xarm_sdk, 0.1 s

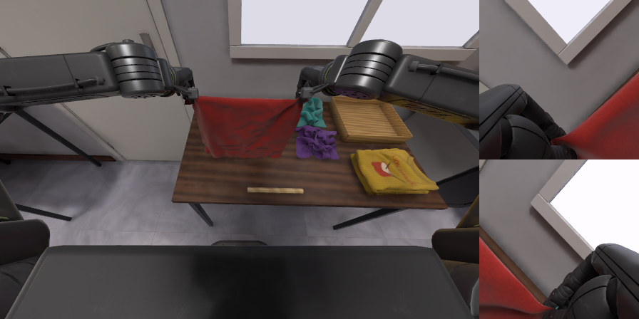R 513 -169 1087, 25 4 -97, 96 15 26, 0, tips 10 29 105, 17 40 105, 2 39 106, -10 38 102, -23 40 92. L 512 135 1085, 25 -3 -97, -96 12 -25, 0, tips 12 -33 105, 15 -44 106, 4 -38 105, -10 -38 102, -23 -40 92. Base. Head 0 58. Camera 123 0 1376, 53 0 -85, 0 -100 0
right.set_servo_cartesian([513.5, -168.6, 1086.7, 165.1, -0.1, 98.7])
right.set_gripper_position(0)
right.move_thumb(10.4, 29.4, 105.1)
right.move_index(16.7, 39.5, 104.5)
right.move_middle(1.8, 39.3, 106.3)
right.move_ring(-10.3, 38.0, 102.0)
right.move_little(-23.1, 40.1, 91.7)
left.set_servo_cartesian([511.9, 135.3, 1085.4, -165.3, 0.1, -96.9])
left.set_gripper_position(0)
left.move_thumb(12.0, -33.1, 105.0)
left.move_index(14.9, -43.9, 105.8)
left.move_middle(4.3, -38.1, 105.3)
left.move_ring(-10.0, -38.1, 101.9)
left.move_little(-23.4, -39.7, 91.6)
base.move(0.0, 0.0, 0.0)
head.move(0.1, 57.9)

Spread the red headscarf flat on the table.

right.set_servo_cartesian([513.4, -168.8, 1082.2, 165.1, -0.1, 98.7])
right.move_thumb(15.0, 52.0, 96.2)
right.move_index(15.9, 27.6, 99.3)
right.move_middle(3.6, 32.2, 102.5)
right.move_ring(-10.2, 38.1, 101.7)
right.move_little(-23.1, 40.5, 91.6)
left.set_servo_cartesian([511.9, 135.1, 1080.9, -165.3, 0.1, -96.8])
left.move_thumb(14.5, -53.3, 95.8)
left.move_index(16.2, -30.5, 100.7)
left.move_middle(4.0, -32.5, 102.2)
left.move_little(-23.3, -40.3, 91.6)
base.move(0.1, 0.1, 0.0)
head.move(0.2, 57.8)
